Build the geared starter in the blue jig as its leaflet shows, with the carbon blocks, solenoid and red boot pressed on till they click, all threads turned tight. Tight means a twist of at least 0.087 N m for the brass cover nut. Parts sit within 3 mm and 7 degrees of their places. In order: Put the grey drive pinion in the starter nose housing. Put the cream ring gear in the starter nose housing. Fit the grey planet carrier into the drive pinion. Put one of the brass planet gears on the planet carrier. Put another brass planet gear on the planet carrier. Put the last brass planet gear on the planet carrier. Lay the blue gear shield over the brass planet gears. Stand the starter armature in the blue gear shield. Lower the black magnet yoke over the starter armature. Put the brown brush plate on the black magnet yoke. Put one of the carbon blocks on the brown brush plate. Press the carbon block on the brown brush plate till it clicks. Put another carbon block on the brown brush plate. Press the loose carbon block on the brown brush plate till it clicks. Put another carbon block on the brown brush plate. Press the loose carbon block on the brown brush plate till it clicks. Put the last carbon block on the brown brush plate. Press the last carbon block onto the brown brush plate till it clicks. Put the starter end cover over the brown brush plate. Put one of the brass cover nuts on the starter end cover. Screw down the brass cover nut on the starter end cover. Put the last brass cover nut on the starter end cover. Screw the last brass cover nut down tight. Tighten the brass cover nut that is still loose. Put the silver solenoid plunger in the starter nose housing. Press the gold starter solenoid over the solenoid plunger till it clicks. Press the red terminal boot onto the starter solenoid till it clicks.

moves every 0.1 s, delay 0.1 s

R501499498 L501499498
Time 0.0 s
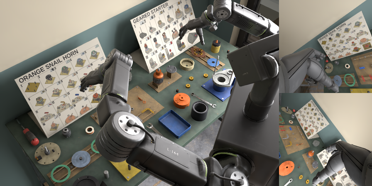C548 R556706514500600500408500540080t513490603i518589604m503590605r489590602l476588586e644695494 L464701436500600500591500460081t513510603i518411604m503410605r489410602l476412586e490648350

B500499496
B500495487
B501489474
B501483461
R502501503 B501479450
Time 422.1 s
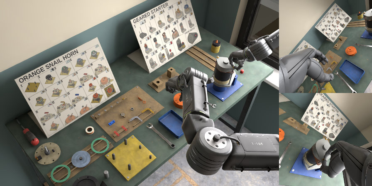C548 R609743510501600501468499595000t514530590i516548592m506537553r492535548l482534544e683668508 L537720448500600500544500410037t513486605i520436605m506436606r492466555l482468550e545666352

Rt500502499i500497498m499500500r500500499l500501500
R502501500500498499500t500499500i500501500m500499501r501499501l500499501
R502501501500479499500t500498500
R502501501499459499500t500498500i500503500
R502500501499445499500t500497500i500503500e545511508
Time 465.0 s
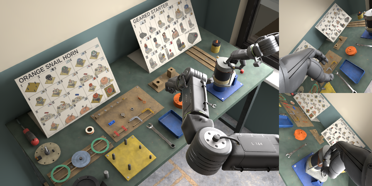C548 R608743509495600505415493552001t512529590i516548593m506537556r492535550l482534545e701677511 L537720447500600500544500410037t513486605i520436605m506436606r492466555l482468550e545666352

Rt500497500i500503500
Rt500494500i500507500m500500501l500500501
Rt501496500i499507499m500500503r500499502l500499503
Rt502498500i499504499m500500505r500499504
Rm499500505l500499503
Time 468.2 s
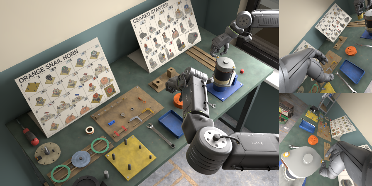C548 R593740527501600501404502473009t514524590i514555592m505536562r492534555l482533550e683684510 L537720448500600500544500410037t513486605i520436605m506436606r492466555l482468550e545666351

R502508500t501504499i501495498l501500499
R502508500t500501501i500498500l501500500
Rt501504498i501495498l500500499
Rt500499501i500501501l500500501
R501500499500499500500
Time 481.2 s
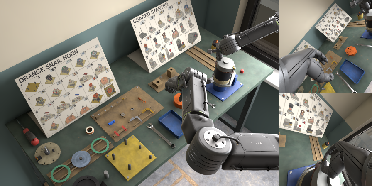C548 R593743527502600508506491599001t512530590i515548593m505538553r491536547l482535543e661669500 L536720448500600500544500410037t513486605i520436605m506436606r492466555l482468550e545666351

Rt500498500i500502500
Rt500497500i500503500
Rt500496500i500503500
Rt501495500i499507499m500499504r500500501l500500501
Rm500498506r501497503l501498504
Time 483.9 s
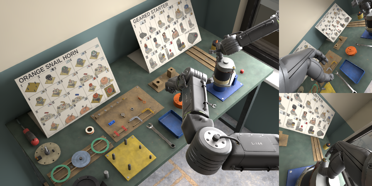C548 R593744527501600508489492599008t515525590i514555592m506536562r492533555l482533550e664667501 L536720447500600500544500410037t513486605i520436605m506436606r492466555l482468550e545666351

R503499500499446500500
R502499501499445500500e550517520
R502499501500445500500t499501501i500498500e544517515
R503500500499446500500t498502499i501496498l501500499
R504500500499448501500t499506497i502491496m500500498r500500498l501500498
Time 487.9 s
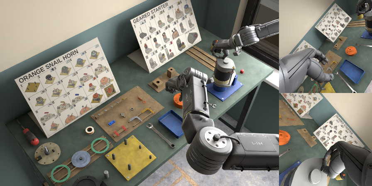C548 R593743528496600506421493561000t513530590i516548592m506538553r491536547l482535543e685675510 L537720448500600500544500410037t513486605i520436605m506436606r492466555l482468550e545666351

R501500499500531501500
R501500499501523501500
hold
hold
hold
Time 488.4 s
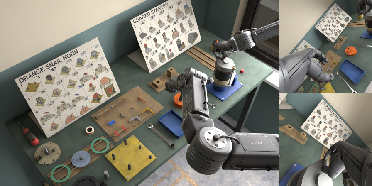C548 R593743527497600508447492585000t513530591i516548592m506538553r491536547l482535543e679676509 L537720448500600500544500410037t513486605i520436605m506436606r492466555l482468550e545666352

hold
hold
R501500500500512500500e487497496
R502500500500522500500
R501500500500521500500
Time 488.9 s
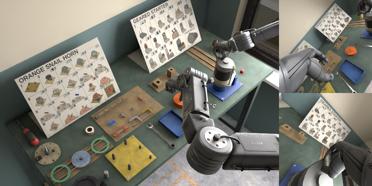C548 R593743527498600508457492590000t512530591i516548592m506538553r491536547l482535543e676675508 L537720448500600500544500410037t513486605i520436605m506436606r492466555l482468550e545666351

hold
hold
hold
Rt509525481
hold
R502500500500504500500
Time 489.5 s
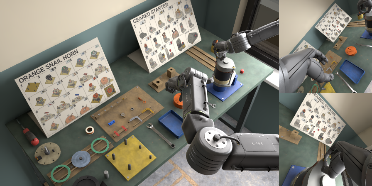C548 R593743527499600508466492594000t512530591i516548593m506538553r491536547l482535543e673675507 L537720447500600500544500410037t513486605i520436605m506436606r492466555l482468550e545666351

R501500500500509500500
R501501500500511500500
R501501500500508500500
hold
hold
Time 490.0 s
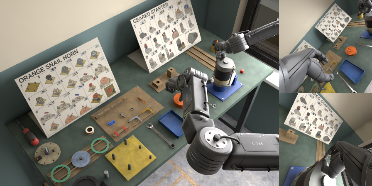C548 R594743527500600508476492597000t512530591i516548592m506538553r491536547l482535543e671675506 L537720447500600500544500410037t513486605i520436605m506436606r492466555l482468550e545666352

hold
Rt505514491i503486491
R500501500t499500500i500499500
Rt500499500i500501500
Rt500498500i500502500
Rt501498500i500503500
Rt501497500i500504500
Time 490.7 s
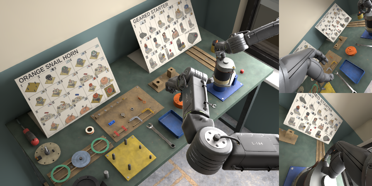C548 R593744528500600508476492597002t511528591i515549592m506538553r491536547l482535543e671676506 L537720448500600500544500410037t513486605i520436605m506436606r492466555l482468550e545666351

Rt502493500i499506500m500499504r500500501l500500502
Rt502494500m500498506r500498505l500499502
Rt503494500m500498506l501498505
Rm500500505r500499503l500499503
Rt502498500i500500499m500500504r500500502
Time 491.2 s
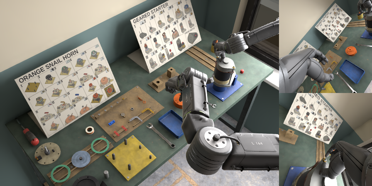C548 R593744528500600508476492597011t514522590i514555592m506536559r491534552l482533546e671676506 L537720448500600500544500410037t513486605i520436605m506436606r492466555l482468550e545666351

Rt502500501r500500502l500500501
R501499500500499500500l501500501
Rt501501501r500500502l501500501
Rr500500502l500500501
Rt499501500l500500501
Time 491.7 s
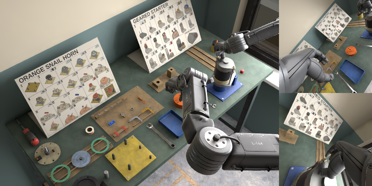C548 R593744528500600508476493597011t516522591i514555591m506536562r491534554l482533548e671676506 L537720448500600500544500410037t513486605i520436605m506436606r492466555l482468550e545666351

Rt499502500l500500501
hold
Rl501500501
R502500499500498500500t499501500
R502500499500486500500
R502500500500472500500t499502500i500498500
R502499500500463500500t500504498i501495498r500500499e529498508
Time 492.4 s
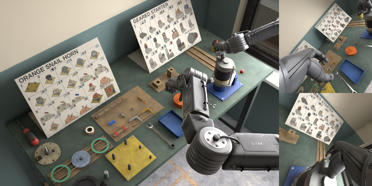C548 R593744527500600508467493594008t515525590i514555591m506536562r491534555l482533550e674676507 L537720448500600500544500410037t513486605i520436605m506436606r492466555l482468550e545666351

R502499500500461500500t501511495i502489494m500500498r500500498l500500498
R502499500500471501500t501517491i503483490m500500497r500500497
R502499500500484501500t501514493i502488494
Rt498496502i498507505m500500502r500500502l500500501
Rt497495502i496508505r500500502
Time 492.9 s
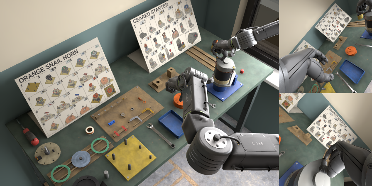C548 R593743527497600507432493573000t517530589i519546588m506536559r491534553l482533548e682675509 L537720447500600500544500410037t513486605i520436605m506436606r492466555l482468550e545666351

Rt497493502i494510505
Ri497505501r500500501l500500501
Rt499499500i500494499
Rt500499500i501493499
Rt500498500
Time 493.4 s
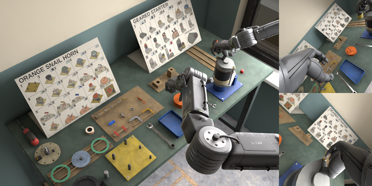C548 R593744528497600507432493573004t514527590i515552592m506536562r491534555l482533550e683675509 L537720448500600500544500410037t513486605i520436605m506436606r492466555l482468550e545666351

Ri501494499
Ri501494500
hold
Rt501508496i502492494m500500499r500500499
Rt503518490i504484486m500500498r500500497l501500498
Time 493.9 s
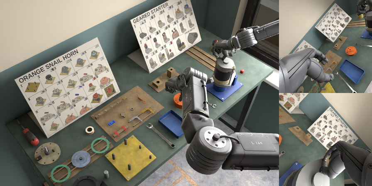C548 R593743528497600507432493573002t514527590i516546593m506536562r491534556l482533550e683675509 L537720448500600500544500410037t513486605i520436605m506436606r492466555l482468550e545666351

Rt504525484i505479479m500500497
Rt503523485
Rt504525483i505476478m500500497r500500498l500500498
Ri506476478r500500498
Rm500500497r500500498l500500498
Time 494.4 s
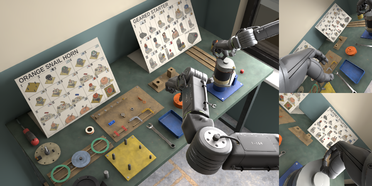C548 R593743528497600507432493573000t514529590i516547593m506536558r492533552l482533546e683675509 L537720448500600500544500410037t513486605i520436605m506436606r492466555l482468550e545666351

Rr500500498l501501498
hold
Ri506475477m500500497r500500498l500501498
R501501500500501500500
R501501500500508500500
R502501499500516500500m500501499r500501499l500501499
R502501499500522500500e482500496
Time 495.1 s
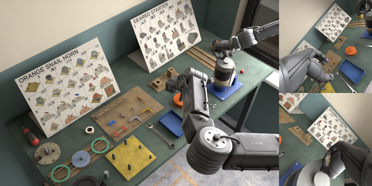C548 R593743528497600507433493574000t514529590i516547593m506536554r492533549l482534544e682675509 L537720448500600500544500410037t513486605i520436605m506436606r492466555l482468550e545666351

R502501499500523500500
R502501500501517500500
R502501500r500501499
R502501500500504500500
hold
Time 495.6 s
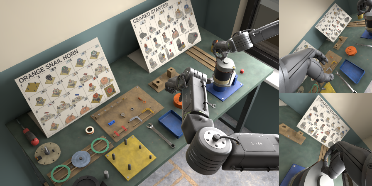C548 R593743527498600508455492589000t511529590i516547593m506537553r492535548l482535543e677675508 L536720447500600500544500410037t513486605i520436605m506436606r492466555l482468550e545666351

R502501500500501500500
hold
hold
R502501500500512500500
R503501500500522500500
R503501500500521500500
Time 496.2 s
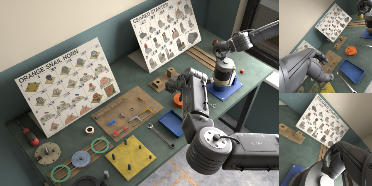C548 R593743527499600508458492590000t511529590i516547593m506537553r492535547l482535543e676675508 L537720448500600500544500410037t513486605i520436605m506436606r492466555l482468550e545666351

Rt509524482r500501499
R503501500
hold
hold
hold
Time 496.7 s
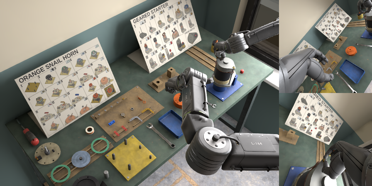C548 R593743527500600508475492596000t510530590i516547593m506537553r492536547l482535543e672676506 L537720447500600500544500410037t513486605i520436605m506436606r492466555l482468550e545666351

Rt506514492i502485490
Rt500499500i500499500
Ri500501500
R503501500501500500500t500498500i500502500
Rt500497500i500503500
Rt500497500i500504500
Rt502494500i499509499m500499503r500499503l500498502
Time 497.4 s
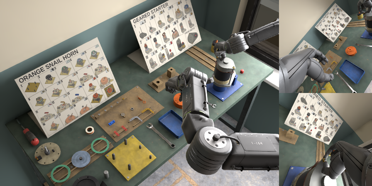C548 R593744528500600509475492596003t510527590i516549593m506537553r492536547l482535543e672676506 L537720448500600500544500410037t513486605i520436605m506436606r492466555l482468550e545666351

Rt503496501i498506499m500499506l500499502
Rt504496501i498503499m500499507r500498506l500498505
Rt504498501r500500504l500500503
R502499500500493500500m500501504r500500502
R501500500499480500500t503500500r500500502l500500501e515496504
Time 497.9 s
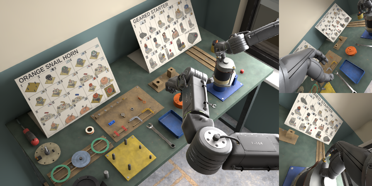C548 R593743527500600509474492596010t514523591i514555592m506536560r492534552l482533547e672676507 L537720448500600500544500410037t513486605i520436605m506436606r492466555l482468550e545666351

R501500500499468500500t500501500i500499500r500499503l501499503
R501500500499462500500t500506498i501494497m499500500r500499502l501499502
R502500500500467500500t499513494i502487493m500500497r500500499l501500499
R503500500500479501500t500518491i504482489
R503499500500490501500t500514493i503488493m500500497r500500497
